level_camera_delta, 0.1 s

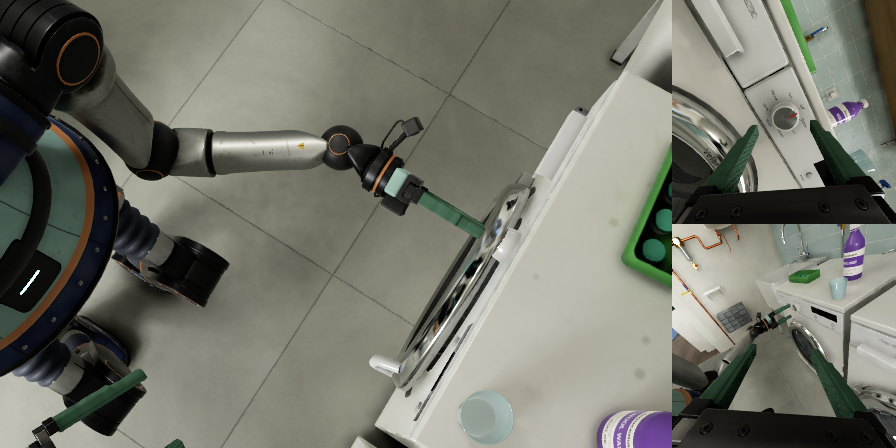R -196 773 -8, 75 36 56, 42 39 -82, 80. L 205 952 251, 84 1 -53, -19 -93 -32, 76. Camera 1726, 0 97 26, 100 0 0

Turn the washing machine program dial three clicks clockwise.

L514498492500500500488
